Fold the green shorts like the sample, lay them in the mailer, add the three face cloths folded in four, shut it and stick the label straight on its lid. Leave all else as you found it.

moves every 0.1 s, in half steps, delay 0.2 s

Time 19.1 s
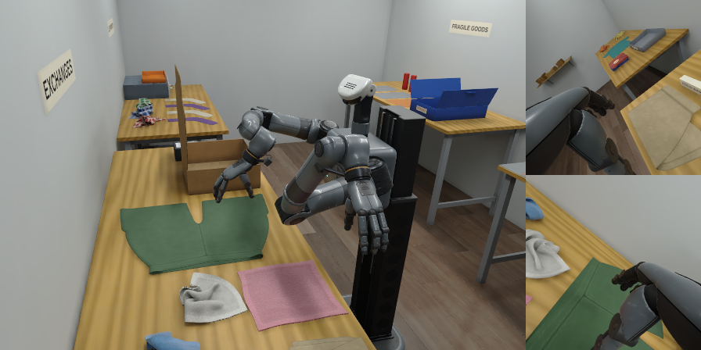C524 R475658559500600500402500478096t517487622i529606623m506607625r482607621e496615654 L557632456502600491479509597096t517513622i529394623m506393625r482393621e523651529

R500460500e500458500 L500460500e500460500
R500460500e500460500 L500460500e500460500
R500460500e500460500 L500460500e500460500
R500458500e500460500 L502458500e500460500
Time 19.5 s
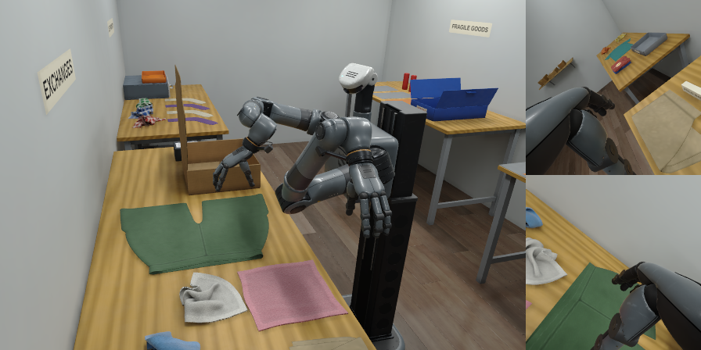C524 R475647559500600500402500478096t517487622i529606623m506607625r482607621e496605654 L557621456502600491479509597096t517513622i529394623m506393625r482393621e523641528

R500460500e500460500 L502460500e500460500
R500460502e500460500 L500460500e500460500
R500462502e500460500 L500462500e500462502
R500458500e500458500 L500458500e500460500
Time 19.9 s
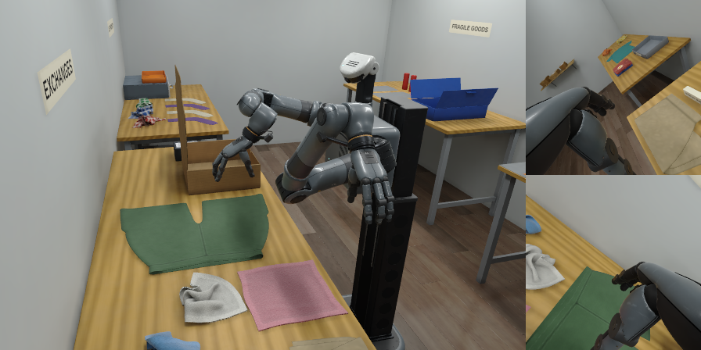C524 R475638559500600500402500478096t517487622i529606623m506607625r482607621e496596654 L557612456502600491479509597096t517513622i529394623m506393625r482393621e523632528

R502460500e500460500 L500460502e500460500
R502462500e500462500 L500462502e500462502
R500464500e500462500 L500464500e500464502
R500470500e500464500 L500470500e500468504
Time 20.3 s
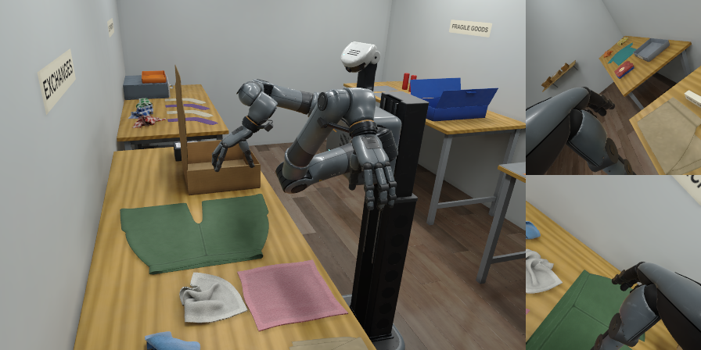C524 R475629559500600500402500478096t517487622i529606623m506607625r482607621e496587654 L557603456502600491479509597096t517513622i529394623m506393625r482393621e523624528

R500482500e498474500 L500482500e502480504
R500492500 L500492500e502492502
hold
hold
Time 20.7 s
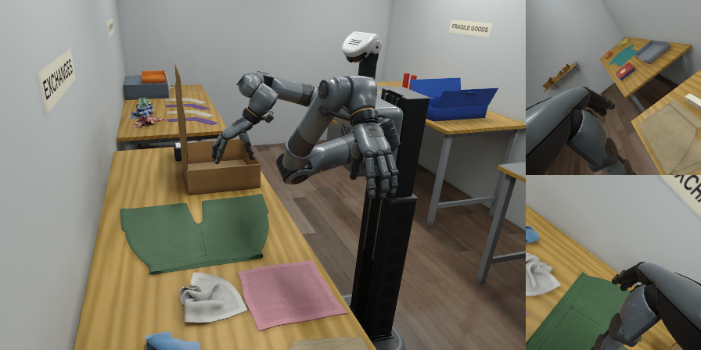C524 R475624559500600500402500478096t517487622i529606623m506607625r482607621e496581654 L557598456502600491479509597096t517513622i529394623m506393625r482393621e523619529

hold
hold
hold
R500500500500498498500
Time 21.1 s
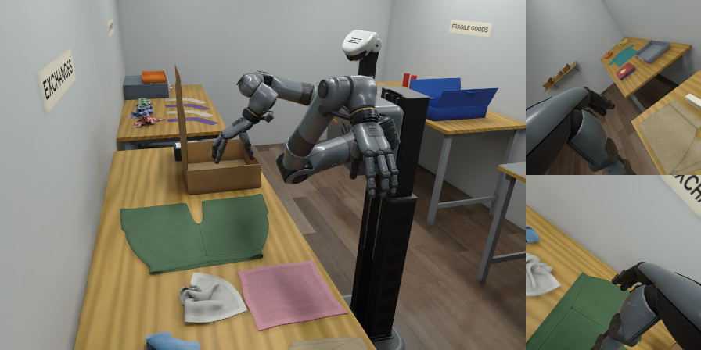C524 R475624559500600500402500478096t517487622i529606623m506607625r482607621e496582654 L557598456502600491479509597096t517513622i529394623m506393625r482393621e523619529

R502504498499496494500
R504510496499492490500
R507514491497486484500e499510506
R509518487494482478500e499510508
R510518481488482475500e497518510
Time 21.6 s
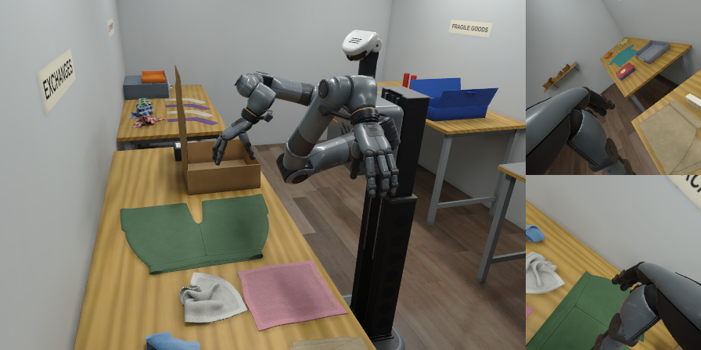C524 R476626558506600499404506473096t517487622i529606623m506607625r482607621e496583655 L557598456502600491479509597096t517513622i529394623m506393625r482393621e523619529

R517516470479484472500e497524512
R522510460469488467500e497528512
R529502447458496464500e495538513
R534490439450506458500e497538512
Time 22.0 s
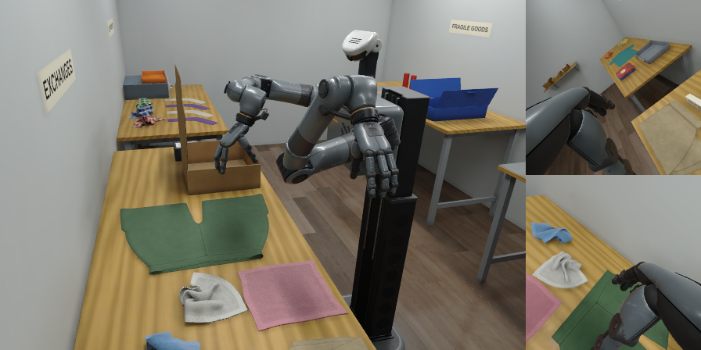C524 R480629552526596489411520459096t517487622i529606623m506607625r482607621e495588657 L557598456502600491479509597096t517513622i529394623m506393625r482393621e523619529

R538480432443516453500e499540512
R538466430441526445500e497550510
R536448432438532433500e499550508
R530434439437538424500e503556512
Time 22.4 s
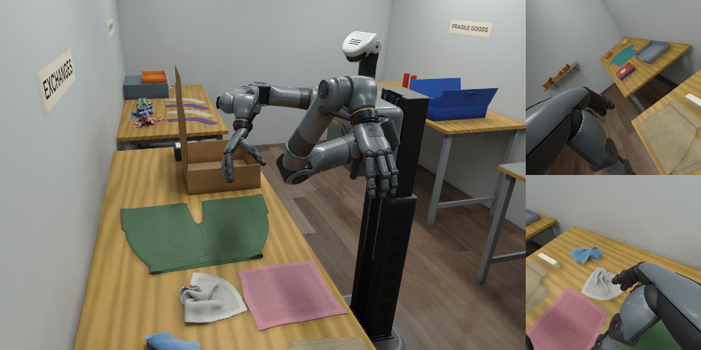C524 R488625537552572453416531455096t517487622i529606623m506607625r482607621e495597659 L557598456502600491479509597096t517513622i529394623m506393625r482393621e523619528

R516426452438540413500e505558510
R497416468437540405500e507554511
R477420486436540397500e509558511
R454424504436540391500e513562511
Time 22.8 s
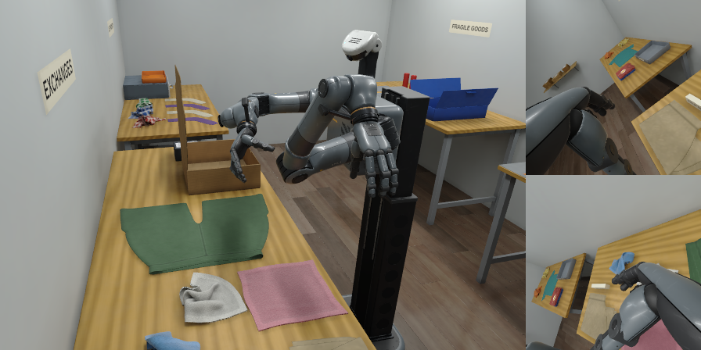C524 R492608524556505417430557456096t517487622i529606623m506607625r482607621e496609660 L557598456502600491479509597096t517513622i529394623m506393625r482393621e523619529

R432438524437538385500
R416456544435536384500
R405482559433536384500e521562510
R398508574431536384500e523558510
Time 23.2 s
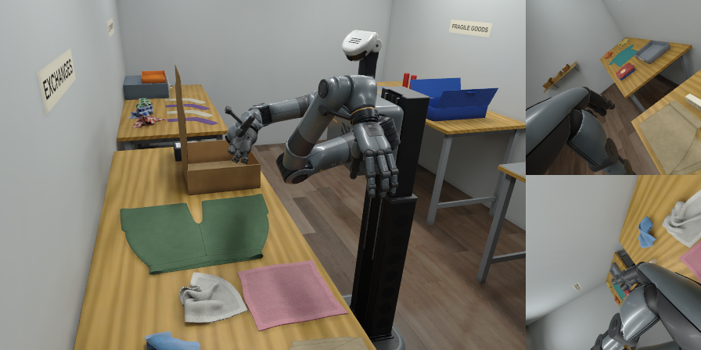C524 R478590527504436423472573438096t517487622i529606623m506607625r482607621e499622663 L557598456502600491479509597096t517513622i529394623m506393625r482393621e523619529

R398534586427536386500e527558510
R404560595426536390500e529556509
R419580600424538397500e531556507
R433594603424542401500e532554503
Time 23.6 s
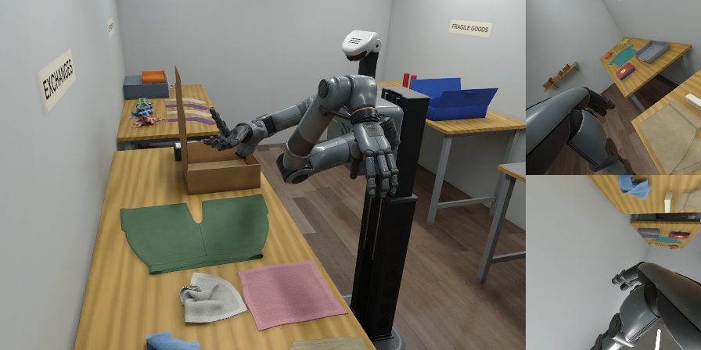C524 R453594546428437471503539408096t517487622i529606623m506607625r482607621e504634665 L557598456502600491479509597096t517513622i529394623m506393625r482393621e523619529

R447602601423544405500e534550499
R463604598421548411500e534548495
R478604592420552417500e535548489
R492598585421554423500e537546483
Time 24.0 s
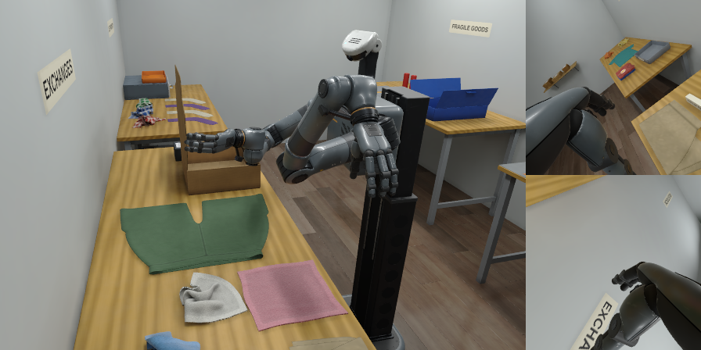C524 R438618571402501520480485403096t517487622i529606623m506607625r482607621e512645666 L557598456502600491479509597096t517513622i529394623m506393625r482393621e523619529

R501592576423558429500e536544479
R512584567429558432500e534540475
R519574556436556440500e534534475
R523566548443552445500e532530475
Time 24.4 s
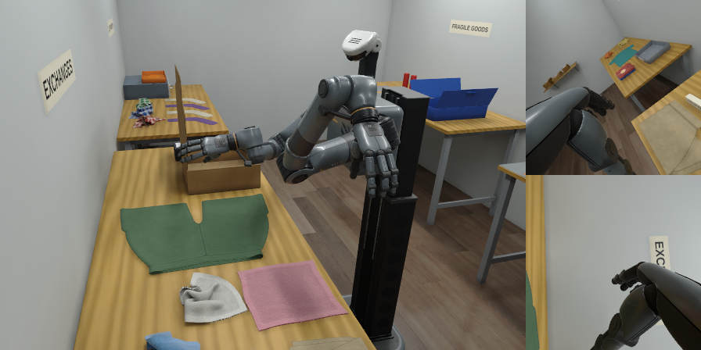C524 R438642590435568534429462440096t517487622i529606623m506607625r482607621e520655662 L557598456502600491479509597096t517513622i529394623m506393625r482393621e523619529

R526558540451548452500e530526477
R525548532460542460500e526520477
R522538524469536465500e520516482
R520530518475528472500e515512485
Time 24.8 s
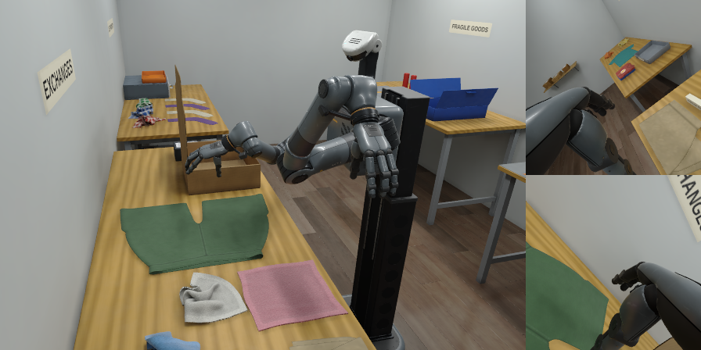C524 R445658599478596516403480486096t517487622i529606623m506607625r482607621e526661657 L557598456502600491479509597096t517513622i529394623m506393625r482393621e523619529

R517522514484520479500e513508491
R511512509491514487500e507504493
R504504504
hold
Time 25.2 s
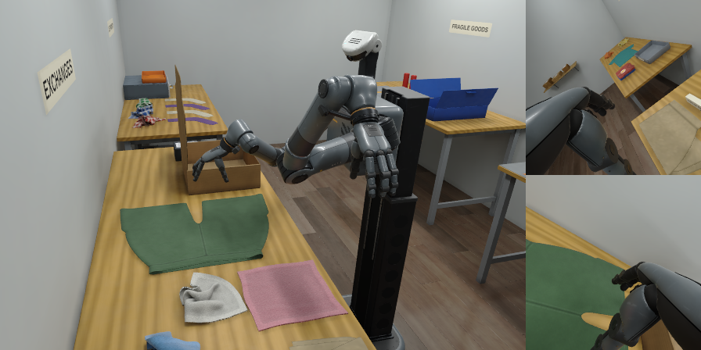C524 R450664602499600501400499508096t517487622i529606623m506607625r482607621e529663655 L557598456502600491479509597096t517513622i529394623m506393625r482393621e523619529

hold
hold
R500500500 L500498500498500500500
L496490498494500501500
L489482495490500499500e507510489
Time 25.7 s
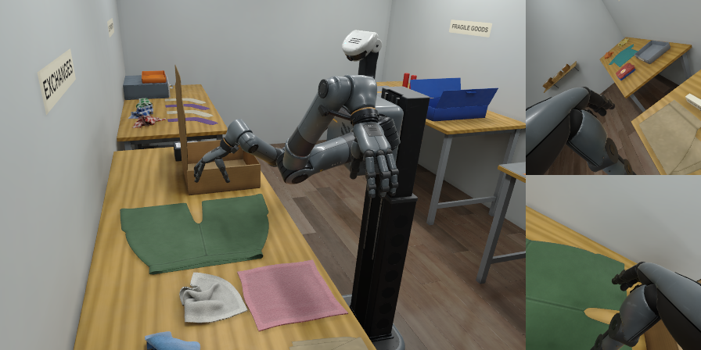C524 R451664602500600500400500509096t517487622i529606623m506607625r482607621e529663655 L557598456502600491479509597096t517513622i529394623m506393625r482393621e523619529

L481474494486502499500e511520485
L475468494482502498500e513524485
L467460495478504498500e514528483
L456456498474506498500e518532478
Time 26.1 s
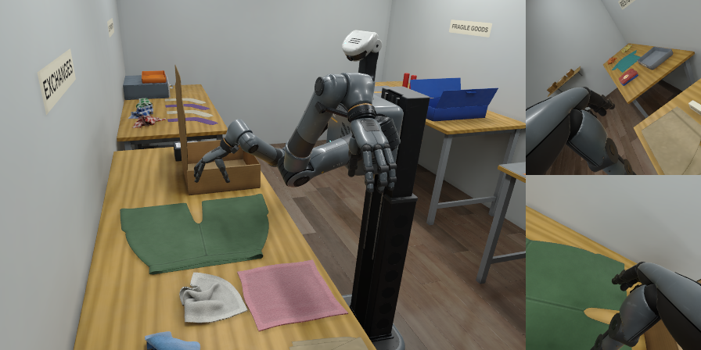C524 R451664602500600500400500509096t517487622i529606623m506607625r482607621e529663655 L554593455502598482479518596096t517513622i529394623m506393625r482393621e525623527

L444456503470508497500e524538478
L428460509469512493500e528542477
L415466516469516491500e534544475
L400480525471522489500e540548474
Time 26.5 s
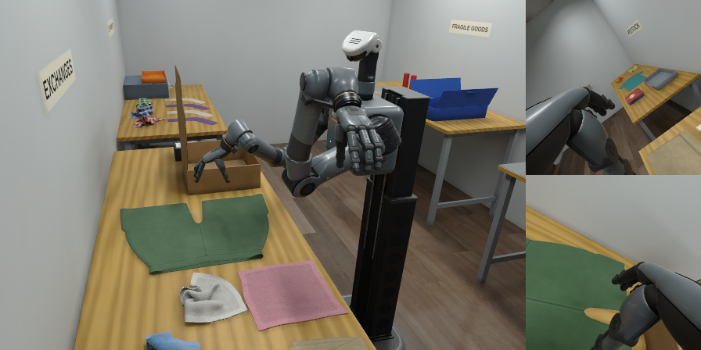C524 R451664603500600500400500509096t517487622i529606623m506607625r482607621e529663655 L543584454503592462485538591096t517513622i529394623m506393625r482393621e530631522

L387498537473526486500e546550474
L378522548476530482500e550552473
L371552556480532478500e556552475
L371586564485534473500e562552476
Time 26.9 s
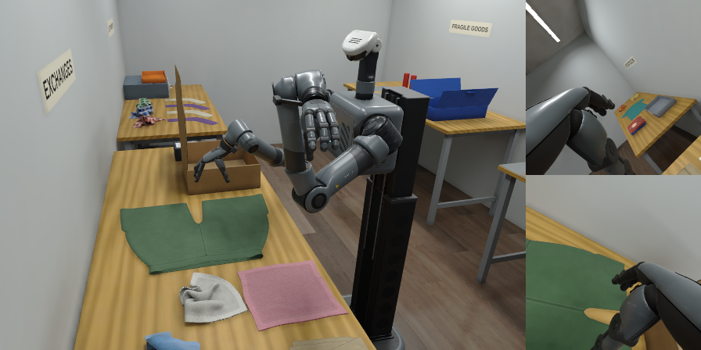C524 R451664602500600500400500509096t517487622i529606623m506607625r482607621e529663655 L520580460504582442505558582096t517513622i529394623m506393625r482393621e540641516

L380622571491534471500e568550478
L395656576499536466500e572548479
L407680583505540465500e574538477
L416678586513548471500e567522470
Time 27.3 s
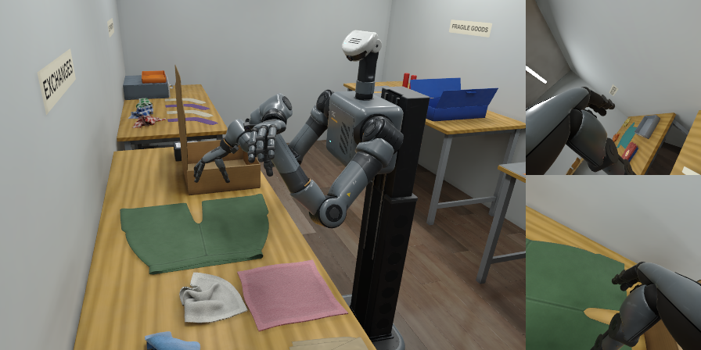C524 R451664602500600500400500509096t517487622i529606623m506607625r482607621e529663655 L493602475505574433537561570096t517513622i529394623m506393625r482393621e554652510

L426644585522556480500e551502463
L435602582529556489500e532486459
L447576581534550495500e520478460
L461564582536544495500e515474464
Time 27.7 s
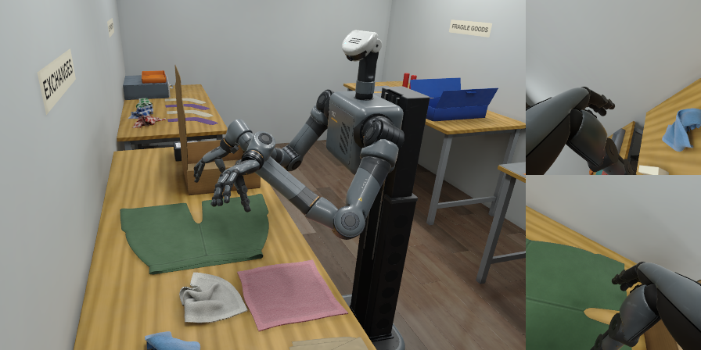C524 R451664602500600500400500509096t517487622i529606623m506607625r482607621e529663655 L475637494496580441571544555096t517513622i529394623m506393625r482393621e565653503

L476560583537538493500e513474467
L489560579537534491500e513474469
L501556572535528489500e513476471
L510550565533522487500e512476475
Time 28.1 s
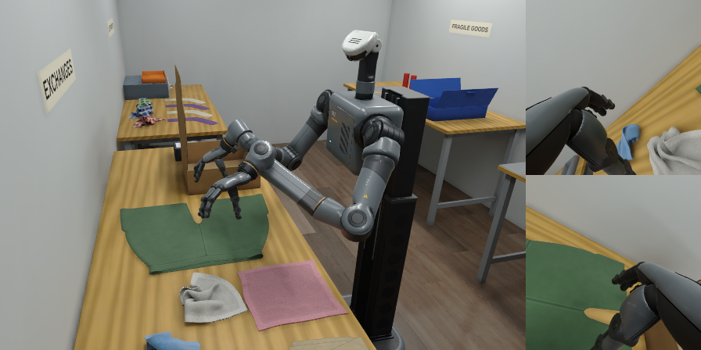C524 R451664602500600500400500509096t517487622i529606623m506607625r482607621e529663655 L468653513487593466588526539096t517513622i529394623m506393625r482393621e568648495

L516544559529516487500e510480479
L517538549525512488500e508482483
L518530539521510490500e509486487
L515522529515506493500e507490489
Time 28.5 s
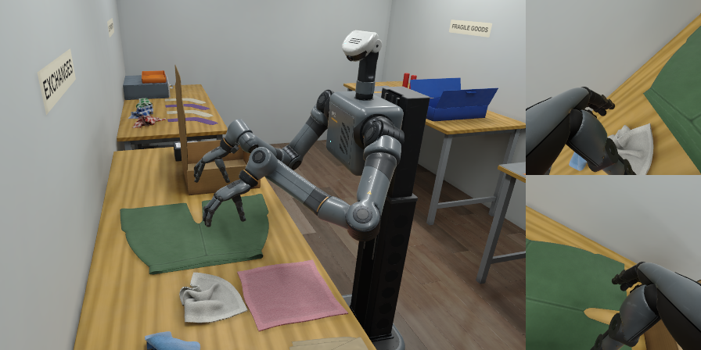C524 R451664602500600500400500509096t517487622i529606623m506607625r482607621e529663655 L471665527494599489595509529096t517513622i529394623m506393625r482393621e570643491

L512516519511504493500e503492494
L507506509e502496496
Le502498498
hold
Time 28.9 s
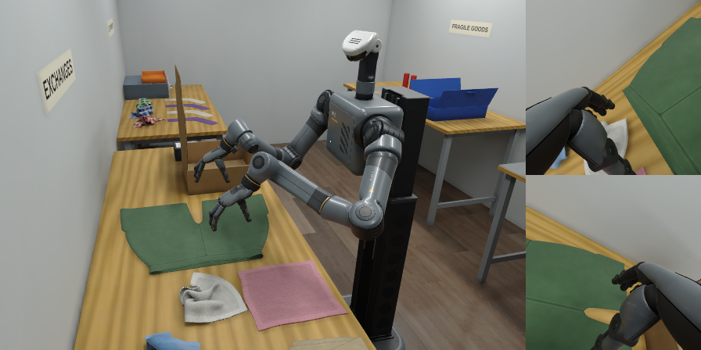C524 R451664602500600500400500509096t517487622i529606623m506607625r482607621e529663655 L474669533500600500597500525096t517513622i529394623m506393625r482393621e571642489

hold
L500500500
B502500500
B509500500
B522500500
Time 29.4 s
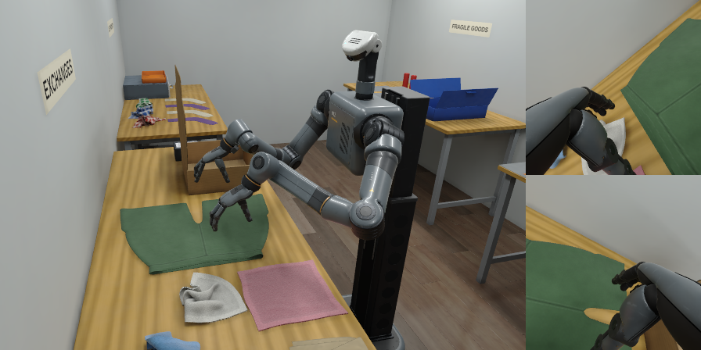C524 R451664602500600500400500509096t517487622i529606623m506607625r482607621e529663655 L474669534500600500597500525096t517513622i529394623m506393625r482393621e571642489

B536500499
B547500499
B554500500
B559500500
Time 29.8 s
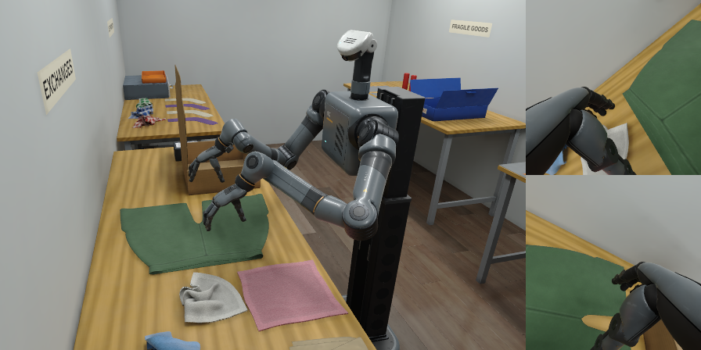C524 R440664600499600500400499509096t517487622i529606623m506607625r482607621e515663652 L464669531499600500597501525096t517513622i529394623m506393625r482393621e557642486

B559500500
B555500500
B548500500
B539500500
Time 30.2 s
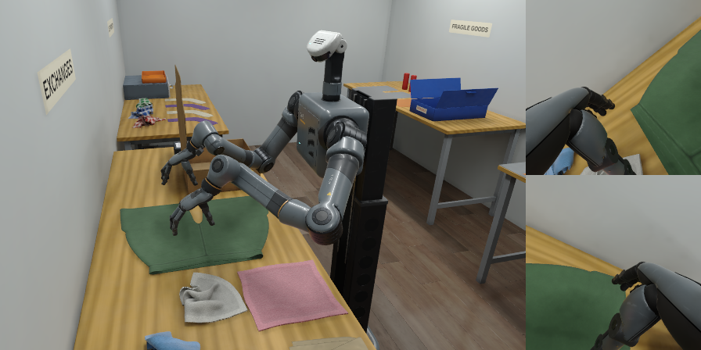C524 R414665595500600500400500509096t517487622i529606623m506607625r482607621e490663646 L437670526500600500597500525096t517513622i529394623m506393625r482393621e532642480

B527500500
B513500500
hold
hold
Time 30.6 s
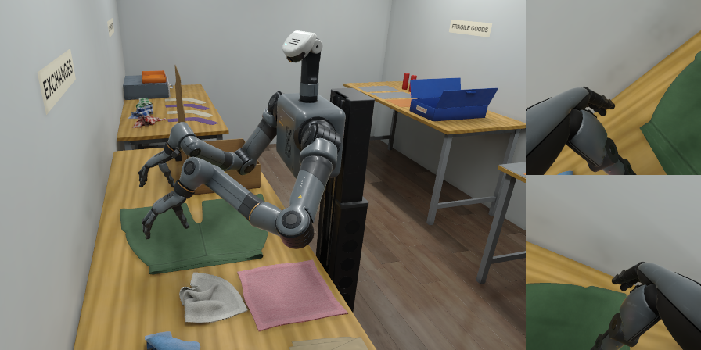C524 R399665591500600500400500509096t517487622i529606623m506607625r482607621e478663643 L422670522501600500597500525096t517513622i529394623m506393625r482393621e520642478

hold
hold
hold
hold
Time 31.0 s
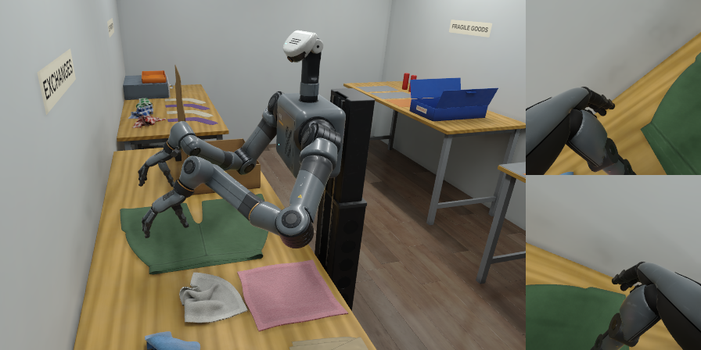C524 R400664592500600500400500509096t517487622i529606623m506607625r482607621e478663643 L423669523500600500597500525096t517513622i529394623m506393625r482393621e520642478

hold
R475520510t500501500i500499500m500499500r500499500 L494520503t500499500i500501500m500501500r500501500
R446546519t500506502i499494501m500493500r501493500 L482542504t500494502i499506501m500507500r501507500
R432556522t500511502i499489501m500488500r501488500 L474552504t500489502i499511501m500512500r501512500
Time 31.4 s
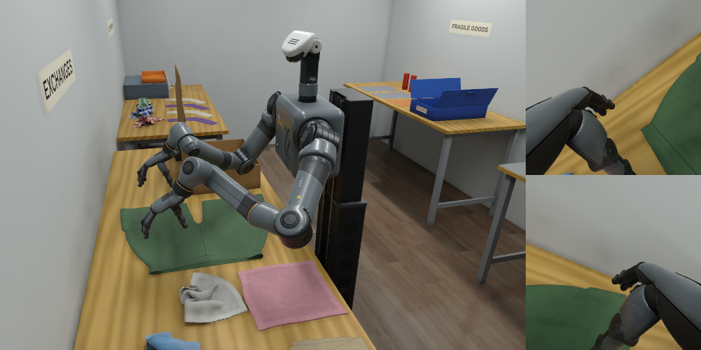C524 R399665591500600500400500509096t517487622i529606624m506607625r482607621e478662644 L423670522500600500597500525096t517513622i529394624m506393625r482393621e520642478

R432556524t500514501i499486501m500488500r501488500 L474550504t500485501i499514501m500512500r501512500
R434554524t500512500i499488500m500488500r501488500 L478550504t500488500i499512500m500512500r501512500
R438552522t500509499i499489500m500488500r501488500 L482548504t500491499i499511500m500512500r501512500
R436552522t500511500i499490500m500488500r501488500 L480548504t500490500i499510500m500512500r501512500
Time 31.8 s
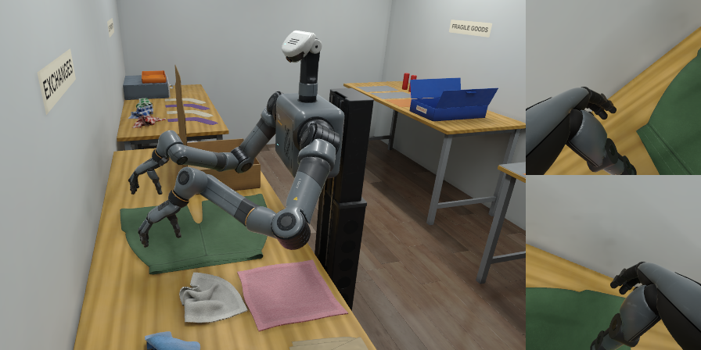C524 R385677597501600501400501509076t517501624i528592625m506594625r483594621e475661646 L417681523500600500597500525075t517499624i528408625m506406625r483406621e518646482

R434552524t500506500i500497500m500499500r501494500 L478548502t500494500i500503500m500501500r501506500
R434554524t500517499i499492500m500497500r500496500 L476548504t500483499i499508500m500503500r500504500
R438550522t500503500i500498500m500497500 L480544504t500497500i500502500m500503500
R463530513t500506499i500494499m500495499r500499500 L490528503t500494499i500506499m500505499
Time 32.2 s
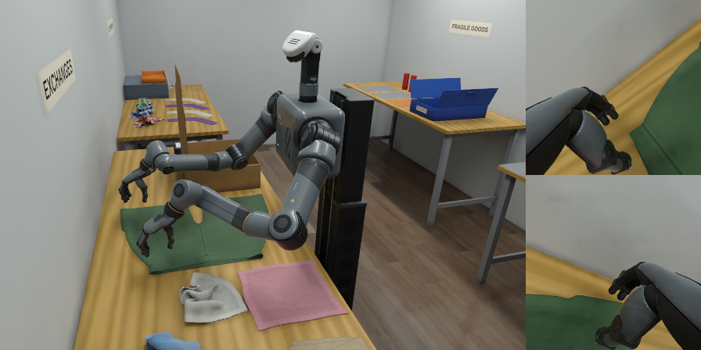C524 R371689602501600500400501509056t517511624i527582625m506584625r484582621e470657645 L413692524500600500597500525055t517489624i527418625m506416625r484418621e516649486

Rt500495500i500501500m500498500 Lt500505500i500499500m500502500
Ri500502500 Li500498500
L502498500
R498502502t500502500i500497500m500497500r500497500 L498502500t500498500i500503500m500503500r500503500
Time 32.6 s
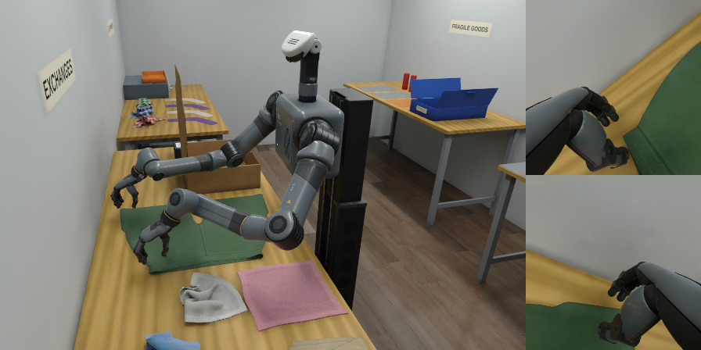C524 R364694605500600500400500509047t517516623i526578625m506580624r484580621e468655644 L411697525500600500597500525046t517484623i526422625m506420624r484420621e515650487

R493516513500496500500t500505500i500495500m500495500r500495500 L498514502t500495500i500505500m500505500r500505500
R488530523500494500500m500495500r500495500 L499528506m500505500r500505500e500504504
R488536527500494500500t500504500i500495500m500495500r500495500 L501534508t500496500i500505500m500505500r500505500e501506506
R488536527500492500500t500504500i500496500m500495500r500495500 L501532506t500496500i500504500m500505500r500505500e501508508
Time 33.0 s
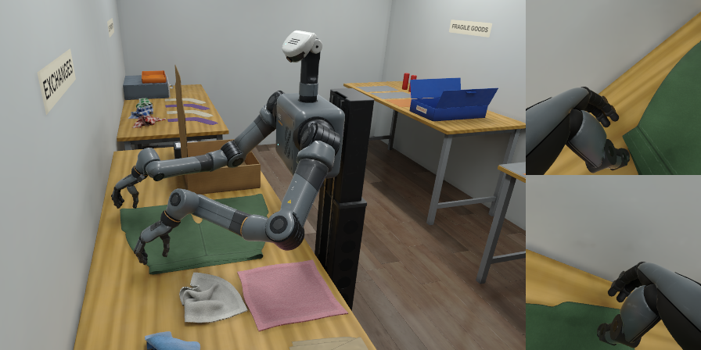C524 R363696606500600500400500508043t517517623i526576625m506577625r485577621e468655645 L411699525500600500597500525042t517483623i526424625m506423625r485423621e515651488

R489536529500492500500 L501530506
R488534527500492500500t500501500m500499500 L500526504i500502500m500501500
R493528515t500507499i500495499m500498499 L500520502t500492499i500505499m500502499
R498520504t499500500i500499500m500499500 L500514500t499500500i500501500m500501500
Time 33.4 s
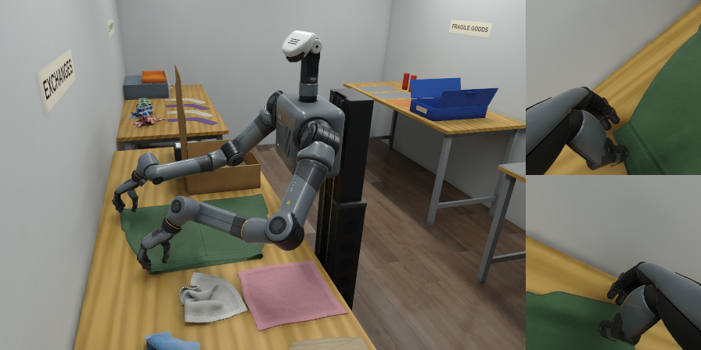C524 R361704613500600500400500502034t517521623i526572625m506571625r485571621e468654647 L411706527500600500597500525034t517479623i526428625m506429625r485429621e515652490

R500516500t500505500i500497500m500498500 L502512500t500501500i500499500
R500514500t500498501i500502501m500501501 L502512500m500499501
R500508498i500502500m500501500 L500508500m500499500
hold
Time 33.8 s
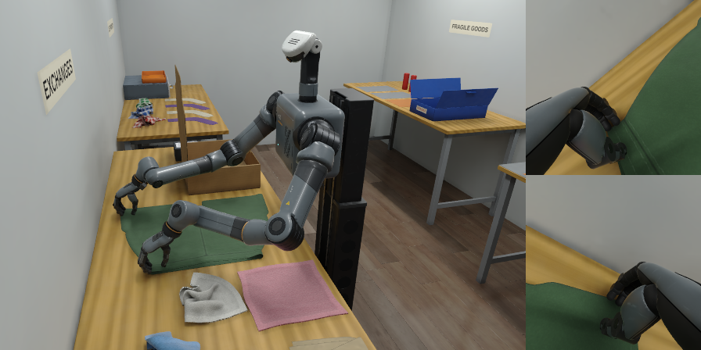C524 R360709614500600500400500501028t517525623i526569625m506570624r485571621e468654646 L411709527500600500597500525031t517477623i526430624m506429625r485429621e515653491

R502500500t500499500
hold
hold
R498502500 L500502500
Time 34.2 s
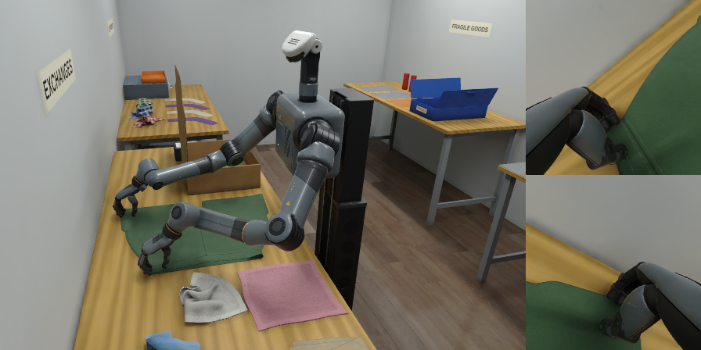C524 R360710614500600500400500500032t517523624i526571625m506571624r485571621e468655646 L411710527500600500597500525032t517478623i526429624m506429624r485429621e515653491

R498506500 L500506500
R500506498 L500508500
R500506500 L500506500
L500506500
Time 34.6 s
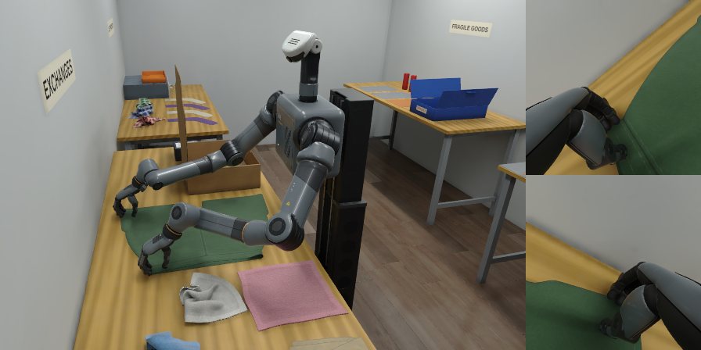C524 R360711614500600500400500501032t517522624i526571625m506571624r485571621e468654646 L410711527500600500597500525032t517478623i526429624m506429624r485429621e515654491

R498502500
hold
Lt500499501
hold
R500506500
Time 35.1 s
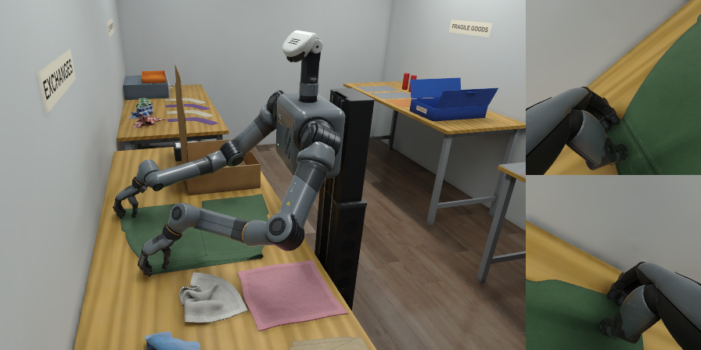C524 R360711614500600500400500501032t517522624i526571625m506571624r485571621e468654645 L410711527500600500597500525032t517478624i526429624m506429624r485429621e515654491

R500510500
hold
Lt500499500
R498510500
hold
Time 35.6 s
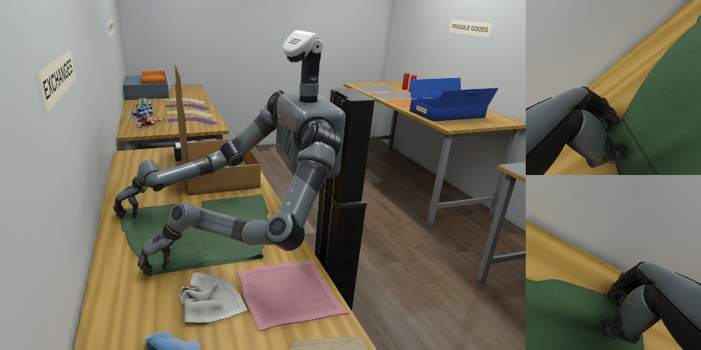C524 R360711614500600500400500501032t517522624i526571625m506571624r485571621e467654645 L411710527500600500597500525032t516477624i526429624m506429624r485429621e515654491

hold
R502508502t500503500i500498500m500498500r500497500 Lt500495499i500502500m500502500r500503500
R504508502t500506500i500496500m500496500r500495500 L502508500t500493499i500504500m500505500r500505500
R504508502i500496500m500496500r500495500 L506506499r500505500
R504508502t500505500i500496500m500496500r500495500 L506506499t501495500i500504500m500505500r500505500
R504508502t500505500i500496500m500496500r500495500 L504506500t501496500i500504500m500505500r500505500
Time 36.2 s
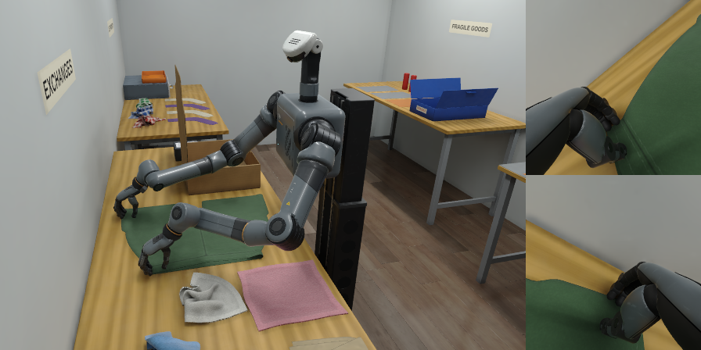C524 R360711614500600500400500500027t517525624i525569625m506568624r486568621e468655646 L411711527500600500597500525026t516475624i525432624m506432624r486433621e515654491

R504508502t500505500i500495500m500496500r500494500 L504506500t500496500i500504500m500505500r500505500
R504508502t500505500i500495500m500495500r500494500 L504506500t500496500i500505500m500505500r500505500
R504508502t500506500i500495500m500495500r501494500 L504506500t500495500i500505500m500505500r500505500
R504508502t500506500i500495500m500495500r501494500 L504508500t500495500i500505500m500505500r500505500
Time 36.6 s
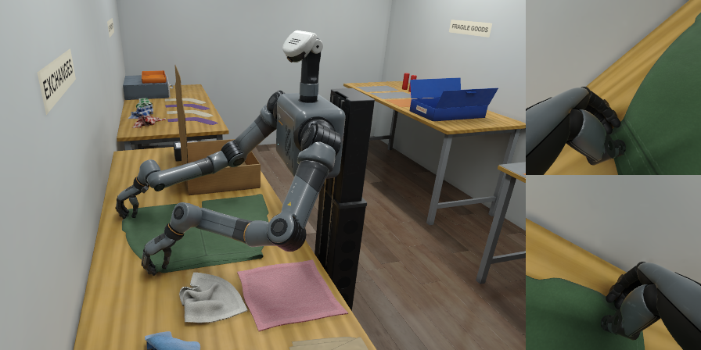C524 R362711614500600500400500500018t516529624i525563625m506564624r486561621e469655646 L412710527500600500597500525017t517471624i525436625m506437625r486439621e516654491

R504508502t500507499i500495500m500495500r501494500 L504508500t500495500i499506500m500505500r500506500
R504508502t500507499i499495500m500495500r501494500 L506508499t500494500i499506500m500506500r501506500
R504508502t500507499i499494500m500495500r501494499 L506508499t500493499i499507499m500506499r501506500
Ri499494500m500495500r500495499 L504508500t500493499i499508499m500507499r501506500
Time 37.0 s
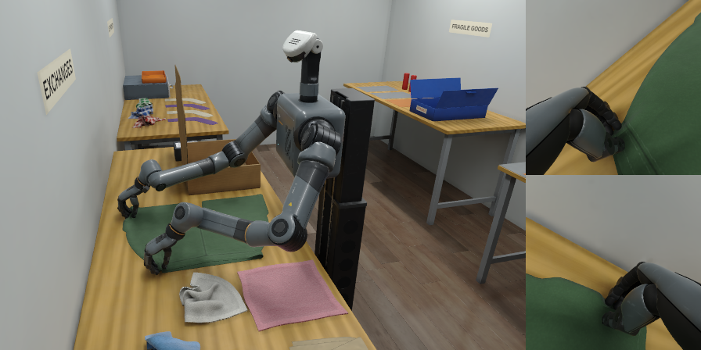C524 R363711614500600500400500500007t516534624i524558625m506558625r487553621e470656647 L413710528499600500597501525009t517467624i525441625m506441625r487445621e517654491

Rt501501500i499493500m500494500 Lt500496499i499507499m500507499
Ri499493498m500494499 Lt500498500i499507499m500507499
Rm500493499 Lt501491498i499506498m500504498
Rt502518495i499491497m500496498 Lt503477492i499513495m500508496
